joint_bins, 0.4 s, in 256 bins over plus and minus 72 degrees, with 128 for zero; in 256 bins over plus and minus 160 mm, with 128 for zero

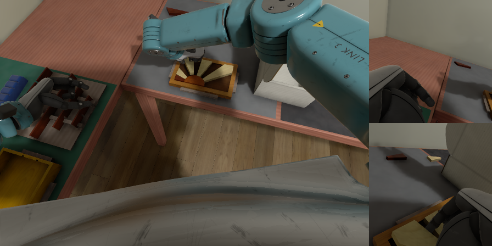R joints 88 -2 -115 59 62 -91 164, 589 -99 46, 35 0 -94, 3 -100 1, 18, tips 16 22 124, 15 67 126, 7 44 67. L joints 72 81 -103 123 149 11 -13, 440 223 121, 14 -81 -57, -98 -18 0, 25, tips 15 -18 125, 15 -74 125, 7 -44 74. Torso joints 305. Base. Head -9 66. Camera 128 -9 537, 41 -6 -91, -15 -99 0

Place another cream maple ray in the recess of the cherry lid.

124 126 134 118 126 127 115 8 128 128 128 128 128 128 128 128 128 127 128 128 128 127 128 129 67 128 128 128 128 128 128 128 128 128 129 128 128 128 128 128
